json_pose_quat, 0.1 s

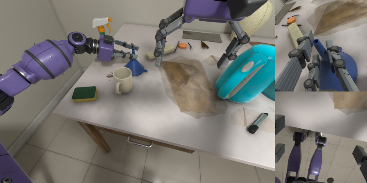R 486 -42 260, 0 0 -100, 0 -100 0, 128. L 727 171 100, 42 -85 -33, -91 -37 -18, 20. Head 14 50. Camera 220 19 438, 62 16 -77, 25 -97 0
{"right": {"position": [0.486, -0.042, 0.260], "rotation": [0.000, -1.000, 0.000, 0.000], "gripper": 0.128}, "left": {"position": [0.727, 0.171, 0.100], "rotation": [0.255, 0.648, -0.498, 0.517], "gripper": 0.020}, "head": [0.249, 0.872]}

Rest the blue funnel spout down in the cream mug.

{"right": {"position": [0.486, -0.042, 0.259]}, "left": {"position": [0.727, 0.172, 0.109], "rotation": [0.253, 0.647, -0.499, 0.518], "gripper": 0.000}, "head": [0.249, 0.870]}
